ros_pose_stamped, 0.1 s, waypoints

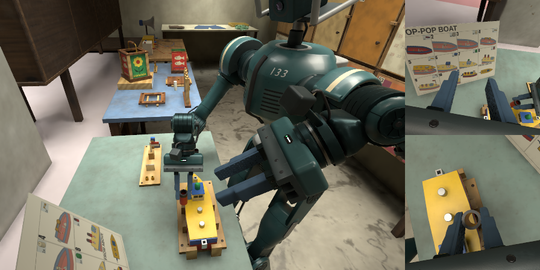R 407 79 935, 19 45 -87, 93 -37 2, 23. L 424 315 1205, 75 -35 -56, -42 -91 -1, 40. Base. Camera 556 514 1441, -36 -76 -54, -91 41 2
right_pose: {position: {x: 0.4074, y: 0.0790, z: 0.9353}, orientation: {x: -0.800, y: -0.545, z: -0.213, w: 0.134}}
right_gripper: {position: 0.0226}
left_pose: {position: {x: 0.4239, y: 0.3152, z: 1.2053}, orientation: {x: 0.863, y: -0.193, z: 0.456, w: 0.098}}
left_gripper: {position: 0.0400}
base: {forward: 0.0000, left: 0.0000, turn_left: 0.000}

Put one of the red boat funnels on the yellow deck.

right_pose: {position: {x: 0.3675, y: 0.1064, z: 0.9292}, orientation: {x: -0.781, y: -0.571, z: -0.208, w: 0.143}}
right_gripper: {position: 0.0000}
left_pose: {position: {x: 0.4240, y: 0.3143, z: 1.2057}, orientation: {x: 0.863, y: -0.197, z: 0.455, w: 0.102}}
base: {forward: 0.0007, left: 0.0003, turn_left: 0.000}
